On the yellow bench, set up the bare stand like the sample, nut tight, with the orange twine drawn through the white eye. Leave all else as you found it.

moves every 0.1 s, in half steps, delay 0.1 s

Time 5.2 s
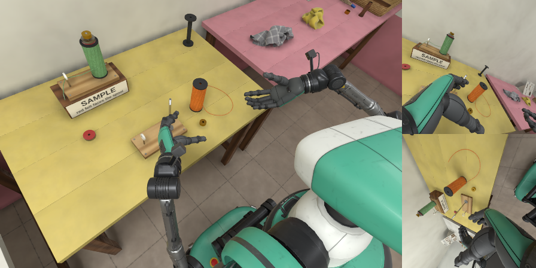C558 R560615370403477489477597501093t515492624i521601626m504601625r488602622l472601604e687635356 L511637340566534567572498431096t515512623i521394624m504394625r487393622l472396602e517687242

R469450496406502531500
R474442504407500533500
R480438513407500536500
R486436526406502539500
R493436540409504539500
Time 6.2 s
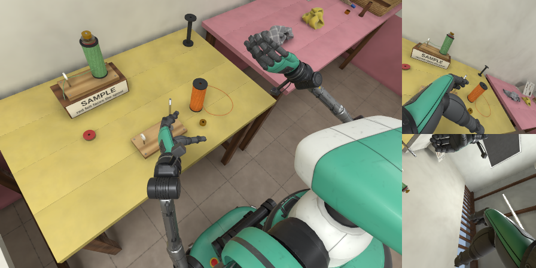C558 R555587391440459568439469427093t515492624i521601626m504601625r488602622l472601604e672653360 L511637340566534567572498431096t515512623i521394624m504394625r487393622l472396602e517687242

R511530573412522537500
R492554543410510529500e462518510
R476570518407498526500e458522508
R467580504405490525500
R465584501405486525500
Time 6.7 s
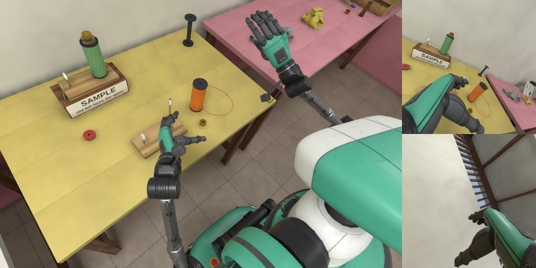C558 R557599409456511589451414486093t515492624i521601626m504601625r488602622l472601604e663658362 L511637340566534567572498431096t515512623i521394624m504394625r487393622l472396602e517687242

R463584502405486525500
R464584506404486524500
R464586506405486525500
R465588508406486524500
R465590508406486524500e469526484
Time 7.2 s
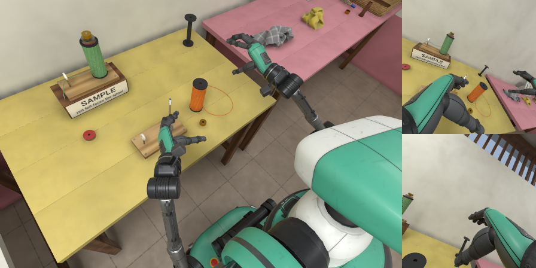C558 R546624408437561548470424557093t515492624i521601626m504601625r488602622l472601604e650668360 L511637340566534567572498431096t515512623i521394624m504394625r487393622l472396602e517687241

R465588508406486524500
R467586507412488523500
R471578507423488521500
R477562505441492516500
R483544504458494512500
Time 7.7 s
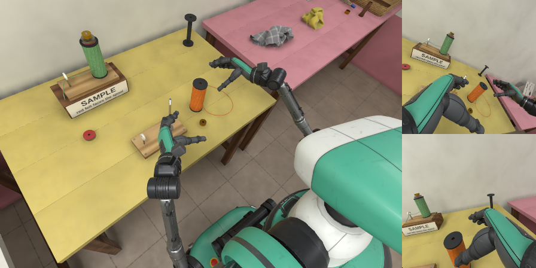C558 R536647408420558486471482594093t515492624i521601626m504601625r488602622l472601604e641674355 L511637340566534567572498431096t515512623i521394624m504394625r487393622l472396602e517687242

R491522501477496505500
hold
hold
hold
R489512498t500505500i500498500m500495500r500495500l500499501
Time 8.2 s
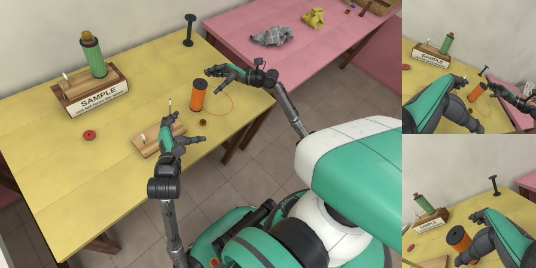C558 R534653408418550473468500595093t515492624i521601626m504601625r488602622l472601604e639676354 L511637340566534567572498431096t515512623i521394624m504394625r487393622l472396602e517687242

R476524492500502500500i500493500
R466530488i500497499m500495500r500495500l500498501
R463528486t500503500i500498499m500497500r500497500l500496502
R464524488t500504501i500501500m500499500
R469518489t500514501i500494501m500496500l500498501
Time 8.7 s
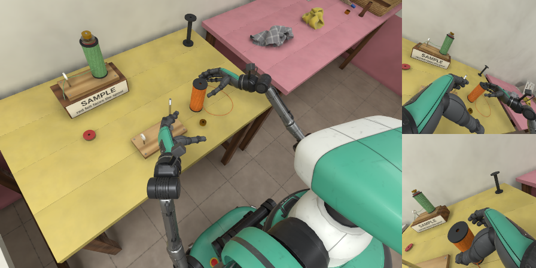C558 R527659406417550473469500595083t515498624i521596625m504595625r488596622l472597606e635678352 L511637340566534567572498431096t515512623i521394624m504394625r487393622l472396602e517687242

R484510494t500503500i500497500m500499500
Rt500510500i500493500m500497500
Rt500493499i500502499m500502500
hold
Rt500498499i500499500m500497500r500497500l500498501 Lt500498501i500502501m500503500r500503500l500502501
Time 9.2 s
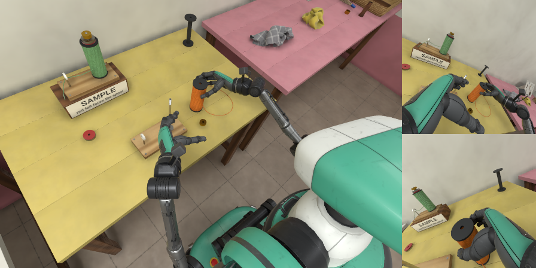C558 R523661404417550473469500595069t515507625i521590626m504592625r488595622l472596607e633679351 L511637340566534567572498431096t515512623i521394624m504394625r487393622l472396602e517687242

Rt500508500i500491500m500490500r500492500l500493502 Lt500492501i500508501m500508500r500509500l500506503
Rt500511500i500487500m500488500r500488500l500489502 Lt500489501i500511501m500512500r500512500l500508504
Rt500511500i500489500m500488500r500488500l500490501 Lt500488500i500513500m500512500r500512500
Rt500510500i500490500m500489500r500488500l500489500 Lt500492500i500507500m500506500r500505500l500505502
Rt500503500i500499500m500499500r500495500l500494500 Lt500491501r500506500l501506503
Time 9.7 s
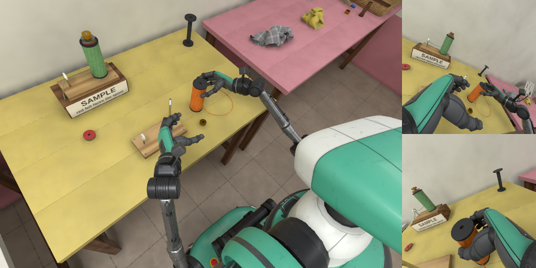C558 R523661404417550473469500595055t515512625i521581625m504582626r488584622l472585609e633679351 L511637340566534567572498431080t515501624i521406625m504405625r488405622l472403606e517687242

Rt501508499i500496499m500499499r500496500l500496500 Lt500497500i500502500m500502500r500502500l501506502
Rt501520497i500491499m500497499 Lt500495500m500501500r500504500
Rt502527494i500486498m500493498 Lt500486499i500507500m500504500
Rm500492498 Lt499500500i500502500
R500494500t502528494i499482497m500488498r500496499l500496500 L496500500498500501500t500504500m500503500
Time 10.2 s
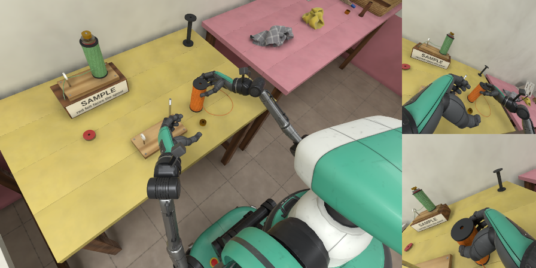C558 R523661404417550473469500595050t515515624i521579625m504581625r488577622l472578609e633679351 L511637340566534567572498431065t515490624i521412625m504409625r488411622l473410609e517687242

R499464498 L470510505491496508500
R496430493500504500500 L438520511482494516500
R489404483500512500500t502528493 L413528515475490523500t500501500
R481396470500520500500 L399532517471488528500
R473392461500526500500 L395534517469488529500
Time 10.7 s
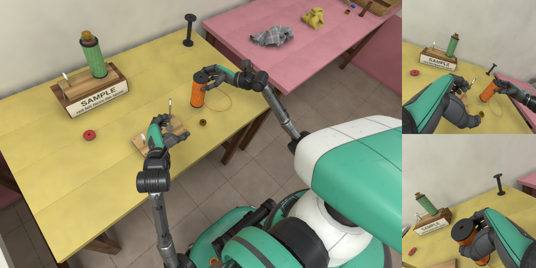C558 R522650403417550477473500596049t515515624i520578625m503580625r487576621l472574609e629676354 L499641343559549565575498434067t515494624i521413625m504412625r488412622l473410609e508683243

R469394456500530500500 L394536520469488529500
R467398452500530500500e431450525 L395536522469488529500
R466400450501530502500e438430537 L395536522467486530500
R464402447501530502500e440412540 L395536522468486532500
R460412440500530500500e438398537 L395538522470486531500
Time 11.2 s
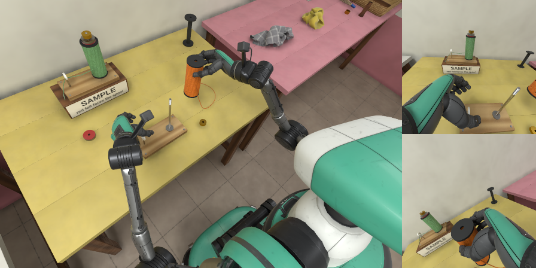C558 R514623393413550499499500600049t515515624i520578625m503580626r487576621l472574609e611664360 L470652348535578551582501442067t515494624i521413625m504412625r488412622l473410609e493670247

R449432428500528500500e439394527 L395538522470488531500
R440456420500526500500e435398510 L395540522469488529500
R442480423500520500500e444416498 L395540524468486532500
R453496437500512500500e454446487 L396542526468488532500
R475502464e474476488 L400544526468488528500
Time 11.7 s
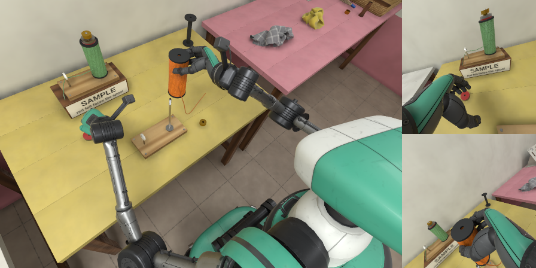C558 R500607375416550521524499597049t515515624i520578625m503579626r487576621l472574609e595639365 L441664353507596528586509450067t515494624i521413625m504412625r488412622l473410609e486659256

L406548524468490520500
R502498499500500500500 L436550519471494502500
L468548513477498486500
L490530506489500486500
L501510502497500495500
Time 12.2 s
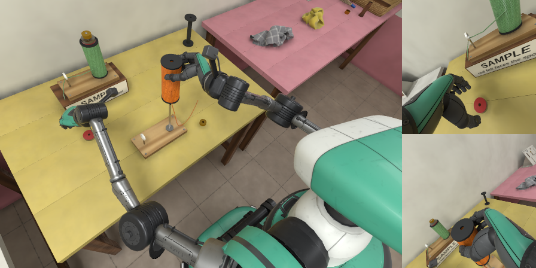C558 R496608371417550524527499596049t515515624i520578625m503579626r487576621l472574609e591636363 L420677357498600501588502453067t515494624i521413625m504412625r488412622l473410609e486647274

hold
R502496499
hold
L501500502
hold
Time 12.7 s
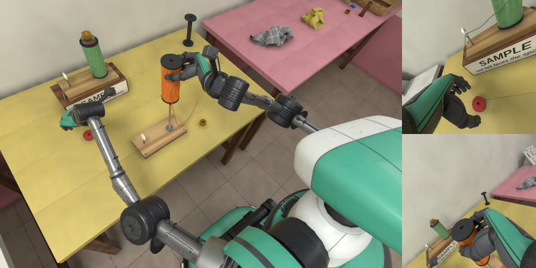C558 R496608371416550524527499596049t515515624i520578625m503579626r487576621l472574609e591636363 L420678357500600499588499453067t515494624i521413625m504412625r488412622l473410609e486646275

R502496499
hold
hold
Rt501529493
hold
hold
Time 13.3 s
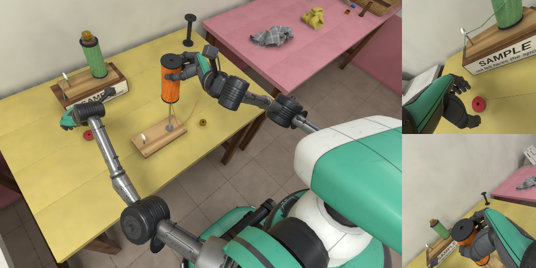C558 R496608371416550524527499596049t515515624i520578625m503579626r487576621l472574609e591636363 L420678357500600500588499453067t515494624i521413625m504412625r488412622l473410609e486646275

hold
R501500497
R501504494499500498500
R501506494
R501506497
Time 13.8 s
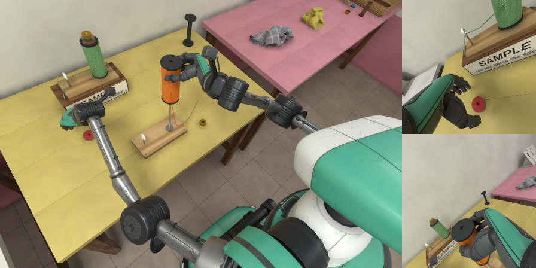C558 R496609371417550523527500596049t514515624i520578625m503580626r487576621l472574609e591636363 L420678357500600500588499453067t515494624i521413625m504412625r488412622l473410609e486646275

R502506499
R503506501
R502508499
R502508499
hold
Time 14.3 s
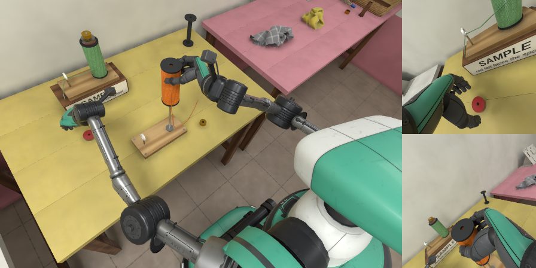C558 R496611370417550523527500596049t514515624i520578625m503580626r487576621l472574609e592638363 L420678357500600500588499453067t515494624i521413625m504412625r488412622l473410609e486646275

hold
hold
hold
hold
hold
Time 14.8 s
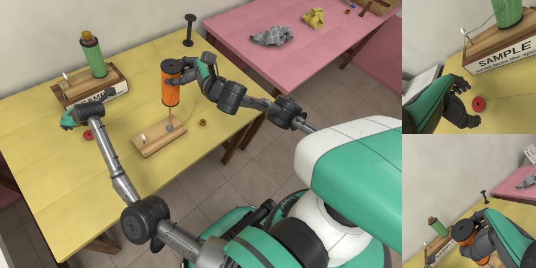C558 R496612371417550523527500596049t514515624i520578625m503580626r487576621l472574609e592638363 L420678357500600500588499453067t515494624i521413625m504412625r488412622l473410609e486646275

hold
R502524499
R502552499
R500574500e525540503
R500580500e527540502
R501586497e528544499
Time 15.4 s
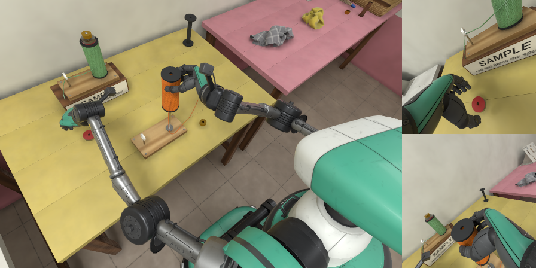C558 R496621371417550523527499596049t514515624i520578625m503580626r487576621l472574609e595644363 L420678357500600500588499453067t515494624i521413625m504412625r488412622l473410609e486645275

R502586499e528544496
R502586499t503529493m501489497r500498500e528540496
R502582499e527536494
R502574499e522532493
R502560499e517526494
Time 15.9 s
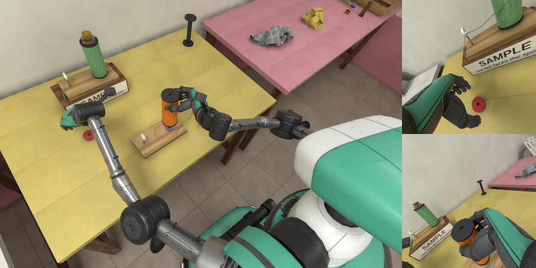C558 R496645371417550524527499596049t514515624i520578625m504579625r487576621l472574609e602655362 L420678357500600499588499453067t515494624i521413625m504412625r488412622l473410609e486645275

R501542497e511518495
R502524499e508510497
R502510499e504504500
hold
hold
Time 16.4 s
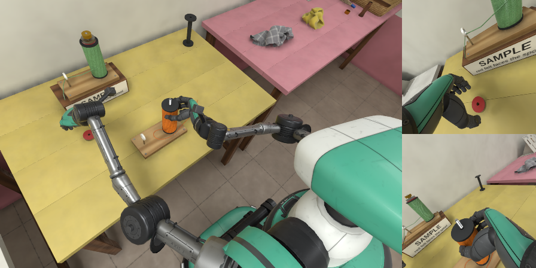C558 R496655371417550524527499596049t514515624i520578625m504579625r487576621l472574609e605659361 L420678357500600500588499453067t515494624i521413625m504412625r488412622l473410609e486645275

R502498499t502522496i500487498m500492498
Rt501507500i500496500m500497500r500499500
R504496500t500499500i500501500m500501500r500501500l500501500
R508494497t500499500i500501500r500502500l500502500
R531480492t500499500i500502500m500502500r500503500l500503500
R560466490502498496500t500498500i500502500m500502500r500503500l500503500
R585458500508494490500t500494500i500505500m500506500r500507500l500507500e556488533
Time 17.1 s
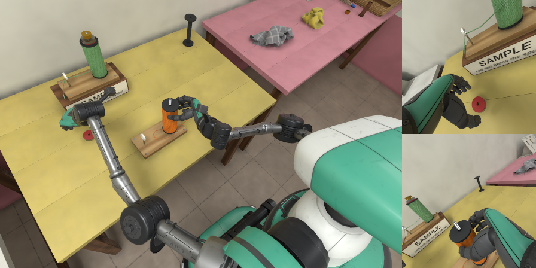C558 R500652370417550524527499596053t514513625i521581625m504581626r487578621l472577609e606659361 L420678357501600500588499453067t515494624i521413625m504412625r488412622l473410609e486645275

R598456516513490483500t500490500i500510500m500510500r500512500l500515499e575478543
R601462535516484473500t501486500i500514500m500514500r500516500l500518497e591466546
R599468551521480465500i500510500m500510500e603458543
R597472559524478463500m500505500e614450537
R595474560526478462500t500499500e618446525
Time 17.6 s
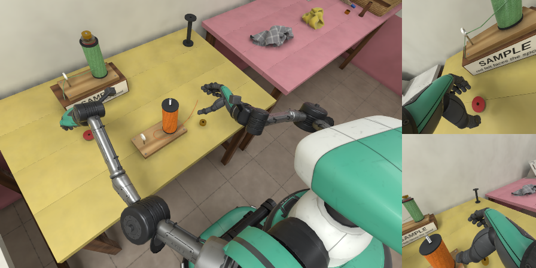C558 R526643377427564522512481597083t515498625i521595626m504596626r487595622l472596606e627653372 L420678357501600500588499453067t515494624i521413625m504412625r488412622l473410609e486645275

R594474561526478462500e617442513
R591474558524480463500e616442500
R580478551522482467500e601448490
R562482538517484475500
R536492522509492485500
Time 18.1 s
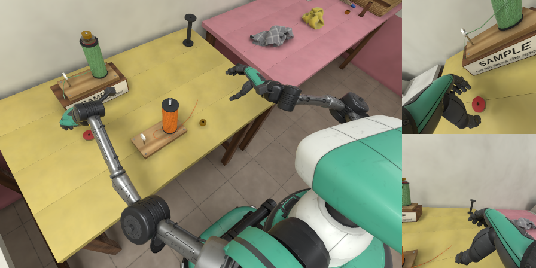C558 R550637392446580525485461591083t515498625i521596626m504596626r487596621l472597606e657638374 L420678357500600500588499453067t515494624i521413625m504412625r488412622l473410609e486645275

R513496509504498495500
hold
hold
Ll500502501
Lt500502500i500497500m500499500r500502500
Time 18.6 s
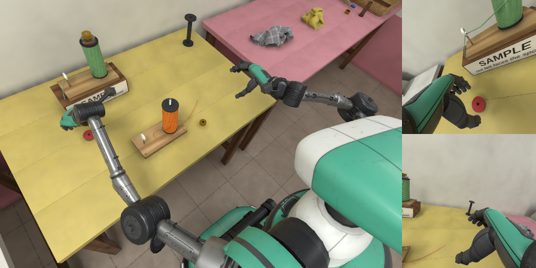C558 R553637394449582526481459589083t515498625i521596626m504596626r487596621l472597606e663635372 L420678357500600500588499453067t515494624i521413625m504412625r488412622l473410609e486645275

Lt500507501i501491501m500494501r500516496l501509502
Lt500513500i502488501m501488501r501536481l504531497
Lt500515499i503485499m502485500r502544458l507549475
Lt500511498m502488499r502529453l505539455
Lm501493499r501512468l502518457
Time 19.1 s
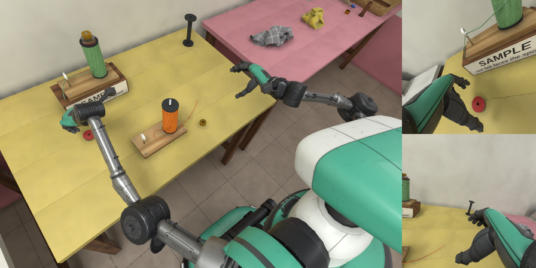C558 R553637394449582526481459589083t515498625i521596626m504596626r487596621l472597606e663635372 L420678357500600500588499453096t515509624i523397625m505399626r489455591l478455597e486645275

Lr501502488l499500477
Lr500500497l499497492
L500502500t500498501i500502501m500503500r500500496l500499496
L499520498t500492502i500508501m500508500r500500496l501500497
L496540498t500487501i500511500m500512500
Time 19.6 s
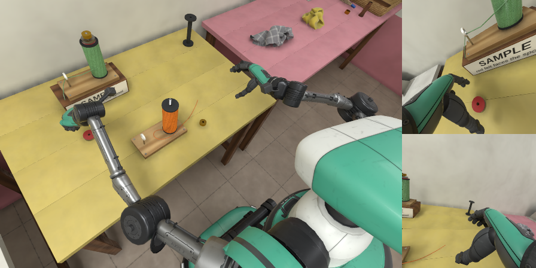C558 R553637394449582526481459589083t515498625i521596626m504596626r487596621l472597606e663635372 L420678357500600500588499453096t515511623i524397625m506396625r490460568l478461561e486645275

L496550498t500487501i500510500m500512500
L498546501i500509499m500512500
L500528500i500504500m500505500
Lt500497498i500504500m500505500
Lt500502500i500502500
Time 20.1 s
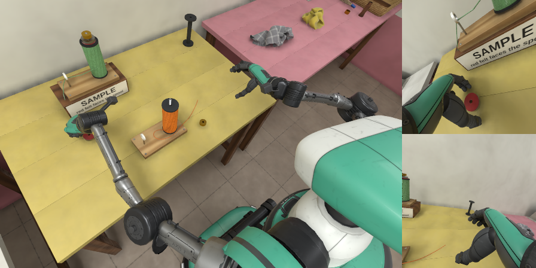C558 R553637394449582526481459589083t515498625i521596626m504596626r487596621l472597606e663635372 L419689357501600499588499453070t515497625i524412625m506412625r490460566l479461560e488648275

Lt500492500i500508500m500508499r500500498l500500498
Lt500497500i500501500m500501500r500499500l500499500
Lt500499499r500499500l500500501
Lt500499500i500499500m500499500r500500501l500500501
Ri500501500 Lt500500499i500499500m500499500
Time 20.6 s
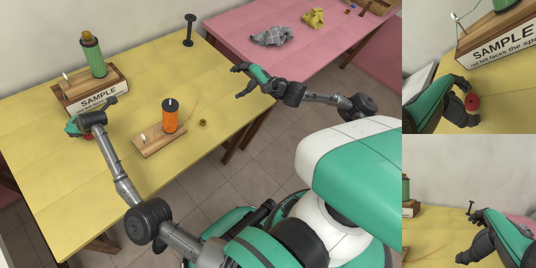C558 R553637394449582526481459589083t515498625i521596626m504596626r487596621l472597606e663635372 L419689357500600500588499453063t515493625i524415626m506415625r490459566l479461560e488649275

Rt500498500i501503500m501501500r500493500l500499501 Lt500499500
Rt500494500i502507500m501505500r501467492l502484504
Rt500492499i503507499m502508500r502448469l506453494
Rt500493499i502506499m502509500r502455451l507443468
Rt500496499r501478456l504462450
Rr501495475l501489461
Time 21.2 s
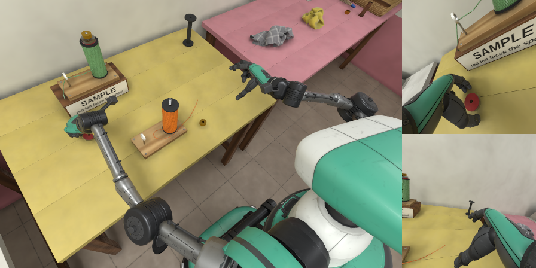C558 R553637394449582526481459589096t515490624i523604625m506604626r489545592l478549601e663635372 L419689357500600500588499453063t515492624i524414626m506415625r490460566l478461560e488649275

Rt500499500l499503483
Rr501500498l500502495
Rt500506501i500495501m500494499r500500498l501501497 Lt500495500i500505500m500506500
Rt500512501i500489501m500489499l501500498 Lt500489500i500511500m500511500
Rt500514501i500488500m500489499 Lt500488500i500512500m500512500
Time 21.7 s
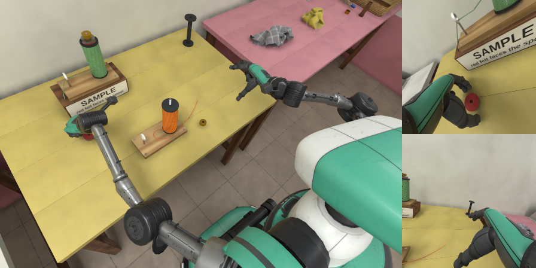C558 R553637394449582526481459589096t515489623i524604625m506605626r490540567l478539561e663635372 L419689357500600500588499453061t515491624i524415626m506416625r490460566l478461560e488648275

Rt500511501i500489500m500488500 Lt500489500i500512500m500512500
Ri500496500m500494501 Lt500491500i500506500m500505500
Ri500496500m500495500 Lt500501500i500501500m501500500
Rt500501498m500497500 Lt500493498i499503499m500503498r500500498l500500499
Rt500496500i500497500m500496500 Lt501485496i499507498m500508497r500500497l501500497
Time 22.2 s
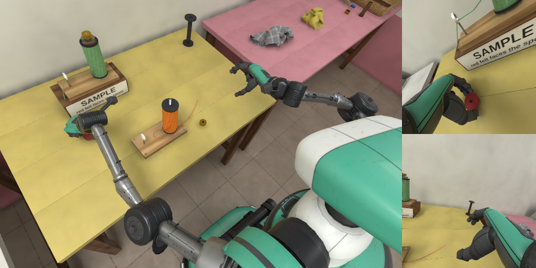C558 R553637394449582526481459589071t515504625i523590625m506590625r490540566l479539560e663635372 L419688357500600500588499453039t515481625i524428626m506427626r490460566l478461560e488648275

Rt500506500i500494500m500493499r500501498l500500498 Lt502479495i499510498m499510497
Rt500502499i500499500m500499500r500501500l500499500 Lr500500497l501499497
Rt500507500i500497500m500498500r500500499l500500499 Lt501479495i499511498m500512497r500500497l501500498
Rt500499499i500503500m500503500r500500501l500500501 Ll500500498
R488490496499492503500m500502500 L502480499r500500497l500500498
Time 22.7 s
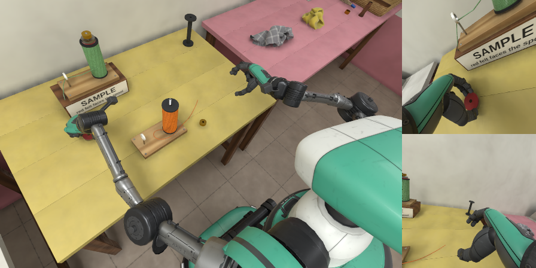C558 R553637394449582526481459589063t515507625i523585625m506585625r490540565l479539559e663635372 L419689357500600500588499453036t515479624i524429625m506428625r490460562l479460556e488649275

R469474492498478508500r500500501 L503444501502500499500l500500498
R448458486495464515500t500499500 L512412500508498490500
R434448483496454519500 L527396497515494476500t502479495r500499497l500499498
R423442480495450522500 L541400498524492463500
R422440481496448524500 L549416499529492456500
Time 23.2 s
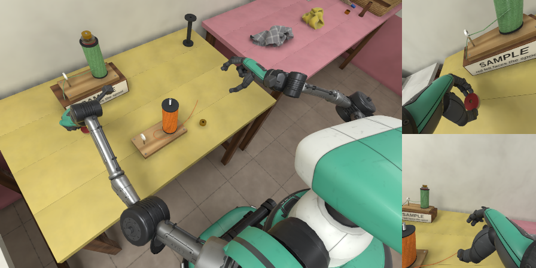C558 R542629391437577511464459584066t515506624i523588625m506587625r490540566l478539560e661635373 L422673357508600505589495455036t515480624i524430625m506428625r490460559l479460553e486645275

R421440479494448525500 L554432499531492452500
R422440481494448525500 L556436498532490449500r499499499l500499499
R420438482494448525500 L556436498533490448500
R420438482494448525500 L557436500533492448500
R419438481496448524500 L557438500532492449500r500498499
